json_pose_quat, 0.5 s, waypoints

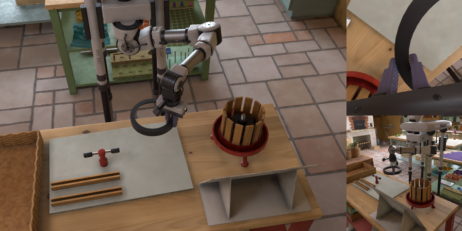R 649 123 221, 0 0 -100, -59 -81 0, 20. Base. Camera 1698 -50 1439, -66 11 -74, 16 99 0
{"arm": {"position": [0.649, 0.123, 0.221], "rotation": [0.002, -0.951, 0.308, -0.002], "gripper": 0.020}, "base": [0.000, 0.000, 0.000]}

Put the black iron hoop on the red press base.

{"arm": {"position": [0.661, 0.292, 0.262], "rotation": [-0.002, -0.959, 0.283, 0.001], "gripper": 0.000}}
